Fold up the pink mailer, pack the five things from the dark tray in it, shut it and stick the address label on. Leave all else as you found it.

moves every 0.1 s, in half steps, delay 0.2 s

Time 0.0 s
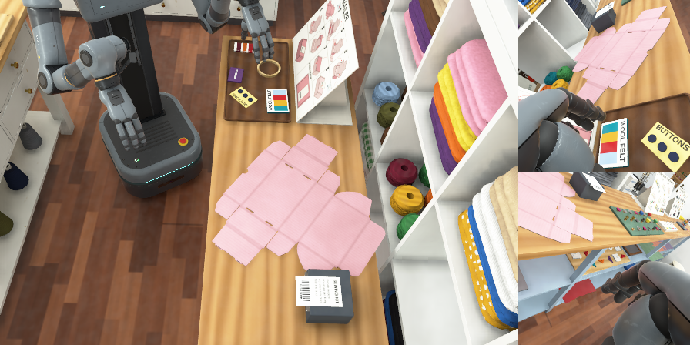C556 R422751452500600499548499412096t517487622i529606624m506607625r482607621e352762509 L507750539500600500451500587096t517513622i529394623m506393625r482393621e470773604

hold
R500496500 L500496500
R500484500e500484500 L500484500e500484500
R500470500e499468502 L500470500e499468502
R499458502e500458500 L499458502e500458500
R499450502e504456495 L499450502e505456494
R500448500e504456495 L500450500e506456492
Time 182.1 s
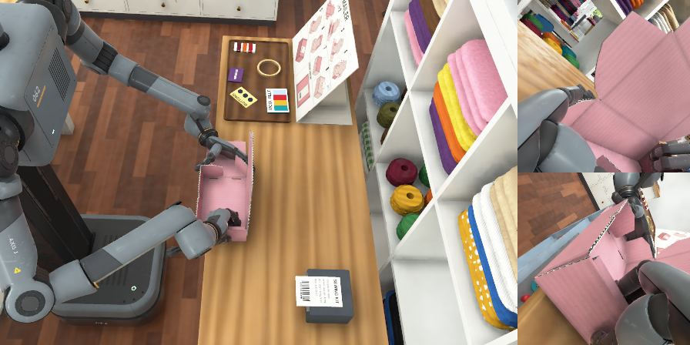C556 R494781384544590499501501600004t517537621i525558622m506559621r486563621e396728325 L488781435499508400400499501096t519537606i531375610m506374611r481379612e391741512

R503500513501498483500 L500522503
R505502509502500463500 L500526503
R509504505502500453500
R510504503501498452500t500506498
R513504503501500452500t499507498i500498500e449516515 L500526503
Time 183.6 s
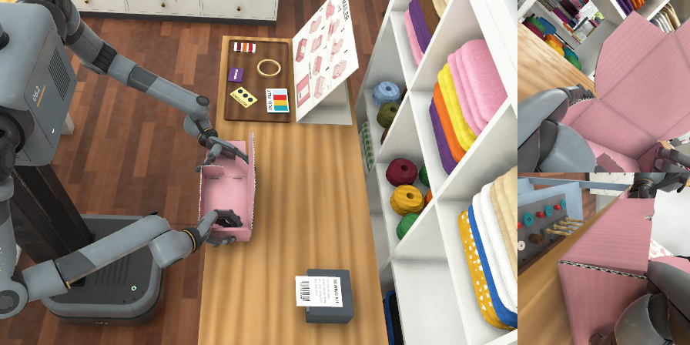C556 R496781385583556500500500600008t517534621i525558622m506560621r486565621e379732327 L489782435501509400400500499096t519536607i531374610m506374611r480377611e391741512

R511504506501498511500
hold
R506502505500500503500t501511497
R505502507t502511497i500499500
Rt501496502i501509503m500501503r500495500
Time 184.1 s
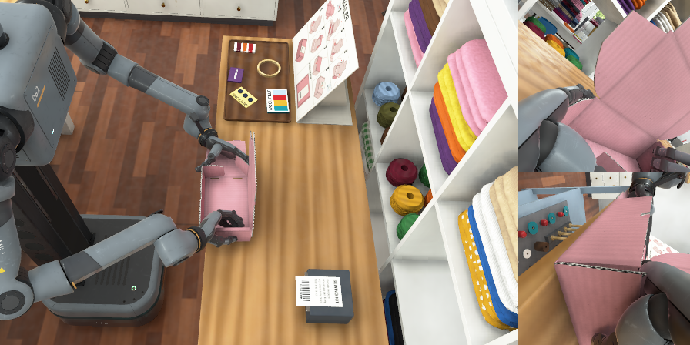C556 R497782385578563500500500600006t515536621i525557621m506560621r486565621e383732327 L489782436501510400400499499096t519536607i531374609m506374611r480377611e391741512

Rt501493502
Rt501494502m500499502r500495500
Rt501502500i500500501m500502500
Rt501509499i500497500m500501500
Rt501510498i500496499
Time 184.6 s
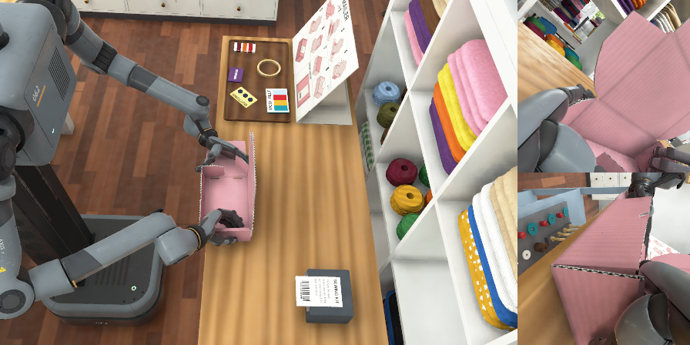C556 R497782386578563500500500600017t516529623i525566624m506561624r486560621e383732327 L489782436501509400400499499096t519536607i531374609m506374611r480377611e391741512

Ri500496499m500498499 Lt498496503
Rr500499500
R506506502
R506514502m500499500
R506520502
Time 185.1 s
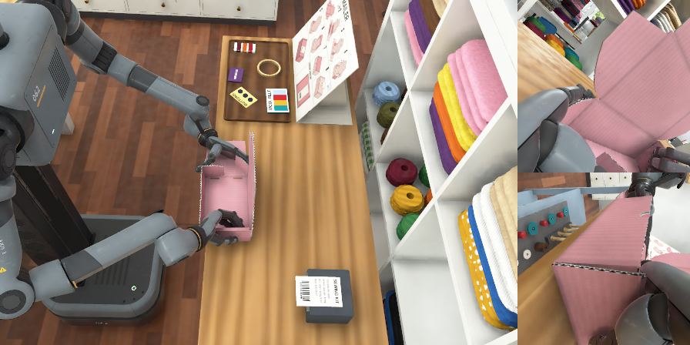C556 R497782386578563500500500600013t516533623i525563624m506562624r486559621e383732327 L489782436501509400400499499096t519536607i531374609m506374611r480377611e391741512

R507524503r500498499
R506524502
Ri500499500
Rr500499500
R506520502
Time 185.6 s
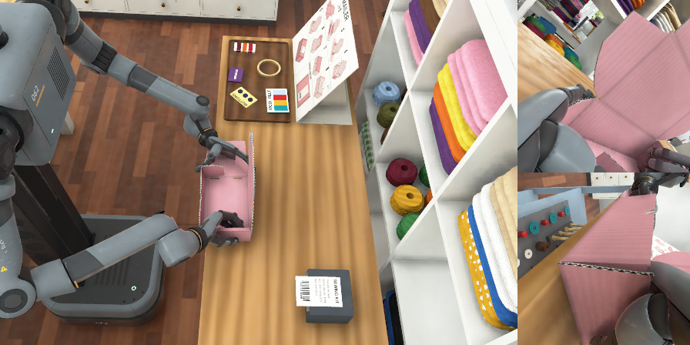C556 R498784386578563500500500600011t515533623i525562624m506561624r486558621e384732328 L489782436501509400400499499096t519536607i531374609m506374611r480377611e391741512

hold
Rt503514496i500495498m500497499r500498499
Rt504525491i499489496m500494498r500497499
Rt506534484i499485493m500492496r500495498
Ri499485494
Rt506533484i499487495m500492497
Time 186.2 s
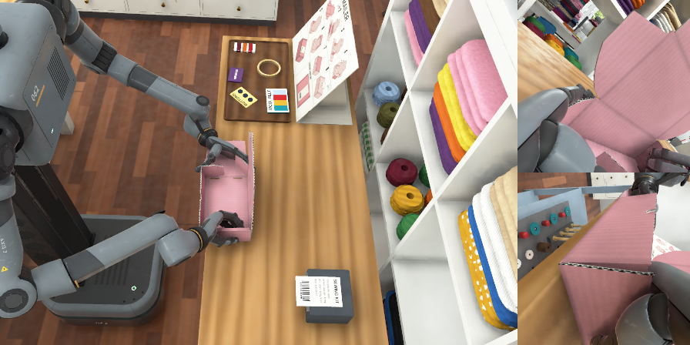C556 R498784385577564499500501600008t515535623i525559623m506559623r486558621e384733328 L489782435501509400400499499096t519536607i531374609m506374611r480377610e391741512

Rm500494498
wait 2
R505514504
R503508503
R503502503i499488495
R503498503
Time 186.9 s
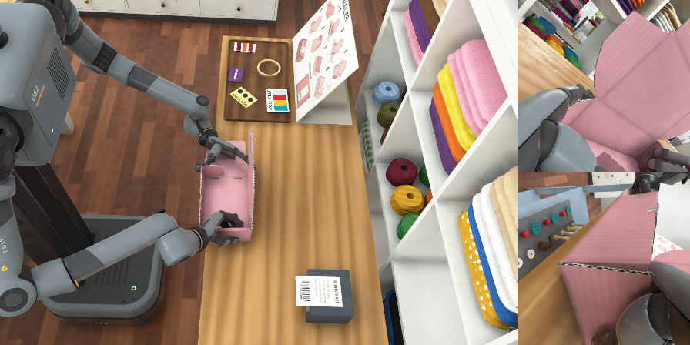C556 R498784385577564498501501600003t515536622i524556622m506557623r487557620e384733329 L489782436501509400400499499096t519536607i531374609m506374611r480377610e391741512

hold
Lr500501501
hold
hold
Rt505526489i499492497m500495498r500497499 Lr500502501
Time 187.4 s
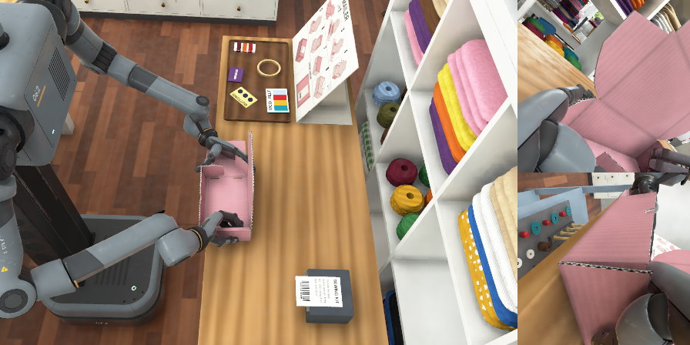C556 R498784385577564499501501600003t515536622i524556622m506557623r487557620e383733328 L489782436501509400400500499096t518536607i531374610m506374611r480376611e391741512

Rt504521492i500495498m500497499r500498499
R505508504t503517494i500496499m500498499
R506516502t503515495i500498499m500499499
R504524501t502513496r500499500
R506530499t502512497i500499500
Rt503511496i500501500m500500501
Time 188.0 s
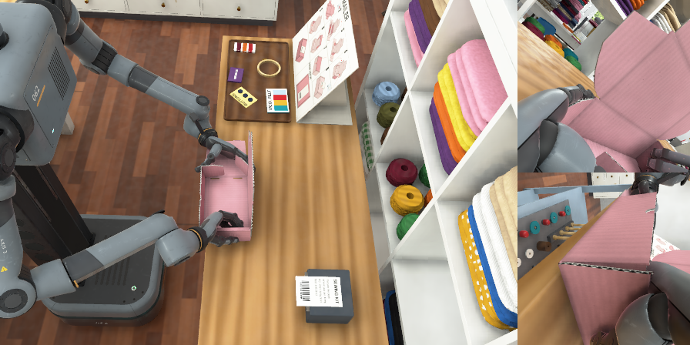C556 R498784385577564499501501600005t515535623i524556623m506557623r486557620e384733328 L489782436501510400400500499096t518536607i531374610m506374611r480376611e391741512

R504528498t503511497
R506528499t503510497
hold
Rt504512497i500499500m500499499
Rt504520493i500494498m500497498r500497499 L500524503
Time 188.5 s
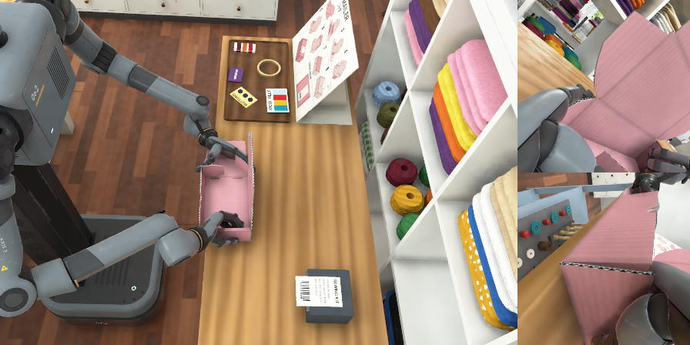C556 R498784385577564498501501600006t515535623i524558623m506558624r486558621e384733328 L489782436501509400400500499096t518535608i531374610m506374611r480376610e391741512

Rt505523491i499492498m500496498
R506530499t505524490i499492497m500495498 Lt499498501
R504532498
Li500502501
Lt499499500m500499500
Lt499500500
Lr500501501
hold
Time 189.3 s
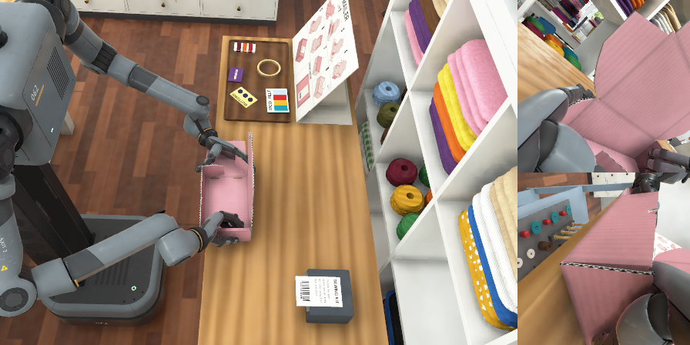C556 R498784385576564498502501600004t514536622i524556623m506557623r486558621e384733328 L489782436501509400400500499096t518535608i531374609m506374611r480376610e391741512

L500524503t499499501r500502501
Lt499498501i500503502
Lt499497502m500501500
R504524498t507531486i499488495m500493497r500496498
R504512498t507533484i499487494m500492496r500495498
R504506498t507534483i499486494m500491496 Lt499498501
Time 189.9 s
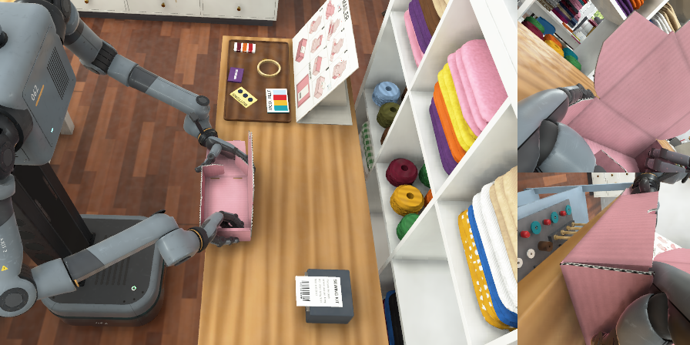C556 R498784385576564498502501600004t514536622i524556623m506557623r486558621e384733328 L489782435501509400400500499096t518535608i531374609m506374611r480376610e391741512

Rr500496498
Lt499499501m500499500
Li500502501
hold
hold
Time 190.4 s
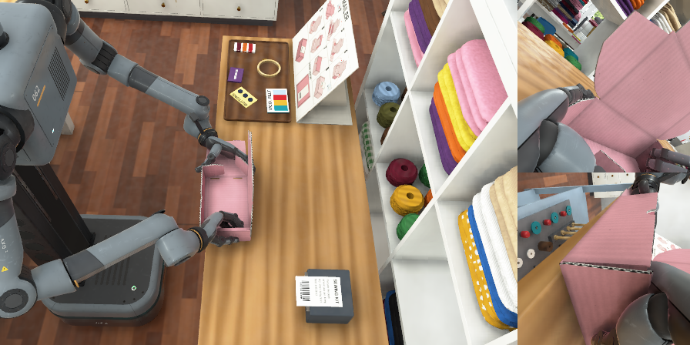C556 R498784385577564498501501600003t514537622i524556623m506557624r486558620e384733328 L489782436501510400400500499096t517535608i531374609m506373611r480376610e391741512

R506514499 Lt500496502i500503502m500501500
R504522498
R505528497
R505534497 Lt499497502
R504536495 Lt499499501i500503502
Li500502502
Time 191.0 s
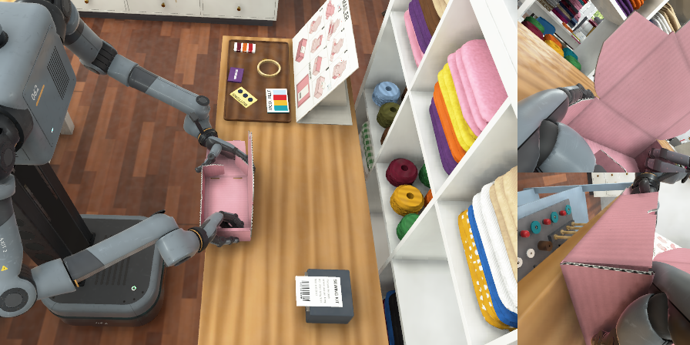C556 R498784385577564498502501600003t514537622i524556623m506557624r486558620e384733328 L489782436501509400400500499096t518534608i531374609m506374611r480376610e391741512

Lt499500500m500499500r500501501
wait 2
Lt499500500i500502501r500502501
R504530498
R503518500
R503506503t505524490i499490496m500494497r500497499e497496495
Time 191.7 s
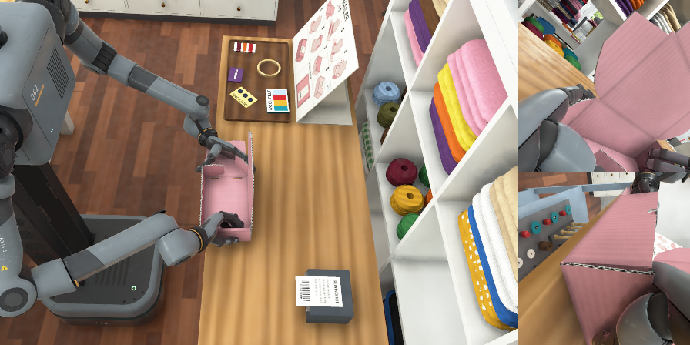C556 R498784385576565498502501600003t514537622i524556623m506557624r486558620e384733328 L489782436501509400400500499096t517535608i531373609m506373611r480376610e391741512

R503504503t501507498i500497499m500498499r500499500 Li500502502
Rt500499500i500501500m500501500r500501500 Lt500498501i500503502m500501500
Rm500502500r500502500 Lt500497502r500502501
Rt500500499i500502500m500502500r500503500
Rt499499499i500503500m500503500r500503500 Lt500498501
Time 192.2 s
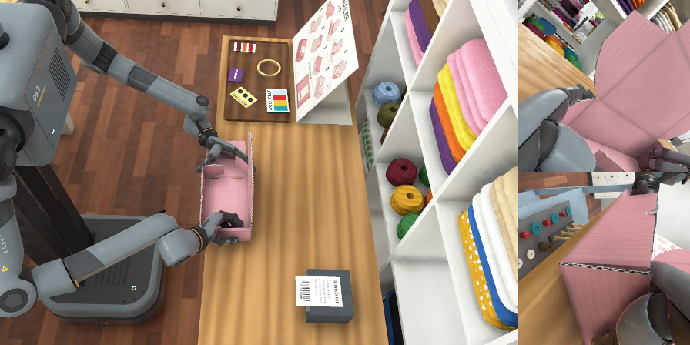C556 R498784385577564499501501600006t514535623i524557623m506558624r486558621e383733328 L489782435501510400400500499096t517535607i531373610m506373611r480376611e391741512

Rt500495499i501506500m500505500r500505500 Lt500499501
Rt501494500i501506501m500505500r500505500 Li500502501m500499500
Rt502495501m500504501 Li500501501
R504508498t502498501i500502501
R504506498i500501501 Li500502502
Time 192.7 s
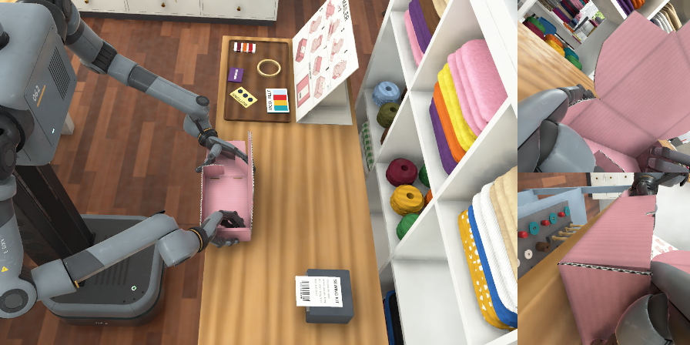C556 R498784386577563500500500600017t514529622i525563623m506563624r486564621e384732328 L489782435501510400400500499096t517535608i531374610m506374611r480377611e391741512

R504502498m500501500
R504500498i500501500 Li500502501
R504500498
hold
Lt500499500r500501500
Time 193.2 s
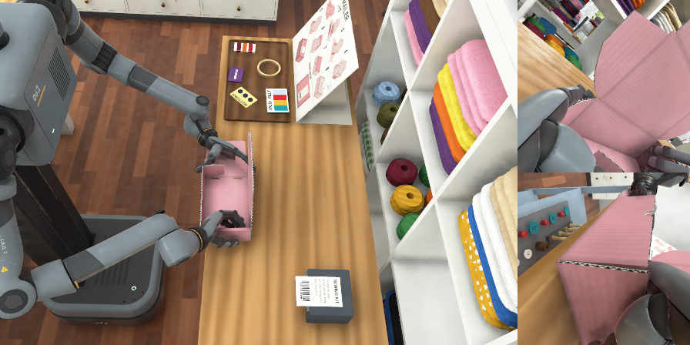C556 R498783385578563500500500600022t516527623i525566624m506566624r486566621e384732327 L489782435501510400400500499096t517535608i531374610m506373611r480377611e391741512

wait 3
R503502503 Lr500499500
hold
Lt501500500r500501500
hold
hold
R504512501 Lr500499500
R506522499 Lt500499500
R506526499
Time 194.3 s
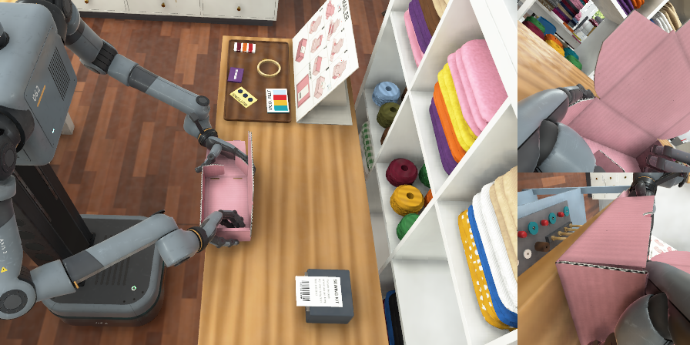C556 R498783385578563500500500600022t516527623i525566624m506566624r486566621e384732327 L489782435501510401400500499096t517535607i531374609m506373611r480377610e391741512

R504530498 Lr500501501
R504530498
R505528497 Lr500502501
Lt500501500
hold
